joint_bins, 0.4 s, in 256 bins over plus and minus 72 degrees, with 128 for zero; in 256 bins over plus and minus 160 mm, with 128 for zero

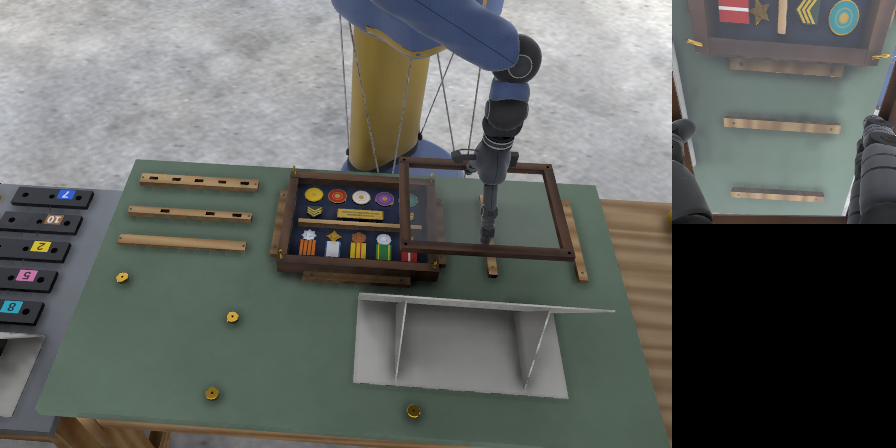R joints -40 129 30 112 -62 19 0, 686 -458 116, 1 0 -100, -77 64 -1, 152, tips 0 -109 161, 15 104 173, -15 104 173. Torso joints 631. Base. Camera 1184 -1228 1094, -50 38 -78, 59 81 1

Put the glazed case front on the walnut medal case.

143 112 117 134 118 123 115 255 128 128 128 128 128 128 128 128 128 128 128 128 128
